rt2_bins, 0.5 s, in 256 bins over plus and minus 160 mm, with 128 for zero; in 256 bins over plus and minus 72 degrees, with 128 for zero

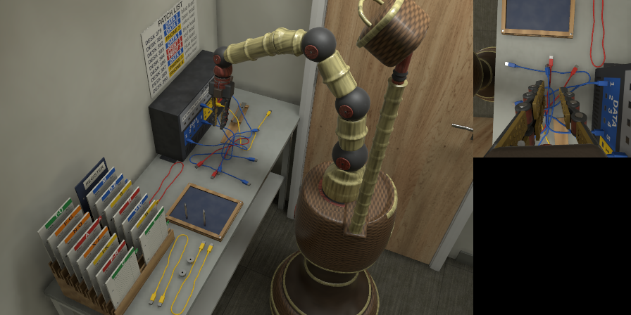R 558 -133 1040, 4 24 -97, 99 -12 1, 24. Camera 165 1292 2308, 16 -69 -71, -98 -22 0

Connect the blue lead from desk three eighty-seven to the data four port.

0 123 141 67 128 128 146 209
